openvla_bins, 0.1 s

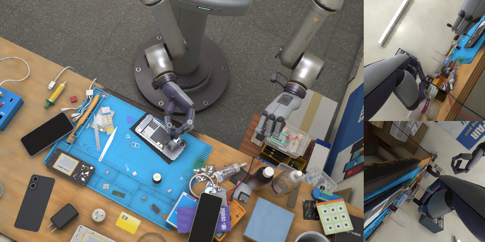R -25 37 1137, -26 91 -31, 95 30 6, 5, tips 16 40 137, 23 62 138, 6 61 137, -12 59 134. L 252 55 1120, -19 91 38, 61 -20 77, 0, tips 16 -41 112, 24 -56 113, 5 -32 83, -11 -28 73. Camera 1154, 7 -37 -93

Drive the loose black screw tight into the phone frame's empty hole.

128 128 128 128 128 128 0 128 128 128 128 128 128 128 128 128 128 128 128 128 128 128 128 128 128 1 128 125 126 128 130 126 128 128 127 128 128 127
